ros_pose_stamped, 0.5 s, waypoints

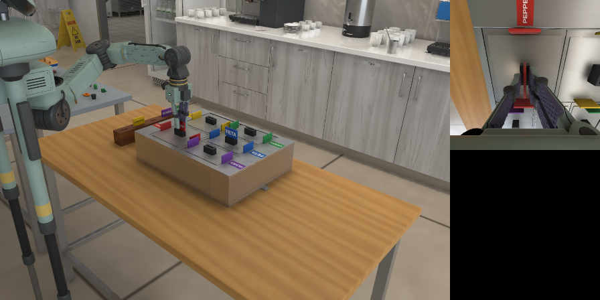R 621 -196 170, 1 1 -100, 100 1 1, 14. Base. Camera -286 -1261 750, 66 61 -44, 68 -73 2
pose: {position: {x: 0.6212, y: -0.1957, z: 0.1701}, orientation: {x: -0.704, y: -0.710, z: -0.005, w: 0.001}}
gripper: {position: 0.0140}
base: {forward: 0.0000, left: 0.0000, turn_left: 0.000}

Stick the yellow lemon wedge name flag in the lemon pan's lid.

pose: {position: {x: 0.6212, y: -0.1965, z: 0.1922}, orientation: {x: -0.704, y: -0.710, z: -0.006, w: 0.001}}
base: {forward: 0.0000, left: 0.0004, turn_left: 0.000}
